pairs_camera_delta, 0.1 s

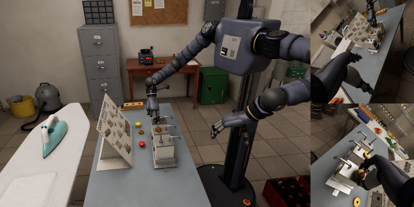R 4 92 1250, 3 88 46, 11 46 -88, 26, tips 15 26 124, 24 67 126, 6 67 125, -10 41 58, -21 40 53. L 288 132 777, 2 89 46, 86 22 -46, 96, tips 15 12 123, 21 -106 124, 4 -106 125, -13 -107 122, -28 -104 102. Base. Camera 807, -2 -89 -46

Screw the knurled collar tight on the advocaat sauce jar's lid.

R: position x=+0 y=+0 z=+0 rotation rx=-0.1 ry=+13.2 rz=+7.2 grip=-15 thumb thumb_x=+3 thumb_y=+22 thumb_z=-7 index index_x=-2 index_y=-13 index_z=-4 middle middle_x=+0 middle_y=-10 middle_z=-4 ring ring_x=-1 ring_y=+1 ring_z=-2 little little_x=+0 little_y=+1 little_z=-1 | L: position x=+0 y=+0 z=+0 | base forward=+0 left=+0 turn_left=+0.0
